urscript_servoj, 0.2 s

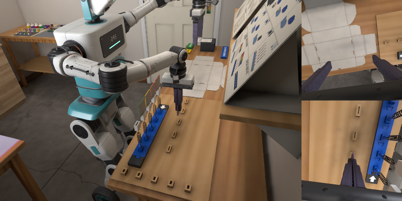R joints 93 22 -96 91 -88 84 -23, 473 -67 107, 1 0 -100, -100 -4 -1, 1. L joints 122 58 -106 89 -73 102 -149, 466 363 284, 0 0 -100, 0 -100 0, 128. Torso joints 356. Base. Camera 692 -838 700, -35 75 -56, 93 37 -8
servoj([1.6218, 0.3841, -1.6829, 1.5903, -1.5302, 1.4729, -0.4049]) # right
rq_move(253) # right
servoj([2.1376, 1.0139, -1.8453, 1.5546, -1.2783, 1.7864, -2.6077]) # left
rq_move(0) # left
set_torso([0.356])
set_base([0.000, 0.000, 0.0000])

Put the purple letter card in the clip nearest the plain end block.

servoj([1.6972, 0.4603, -1.6318, 1.6627, -1.4603, 1.5540, -0.4095]) # right
rq_move(255) # right
